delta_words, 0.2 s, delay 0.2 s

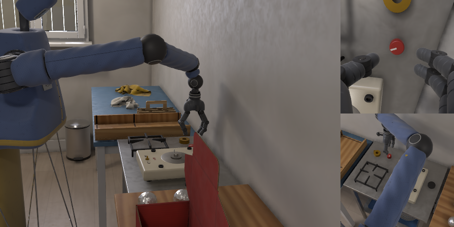R 138 666 1889, 0 100 0, 95 0 30, 59, tips 0 -42 176, 15 40 178, -15 40 178. Camera 768, 1 29 96, 100 -3 0

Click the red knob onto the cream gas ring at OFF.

R left 2 down 50 near 1 close 18t500509500i500492500m500492500
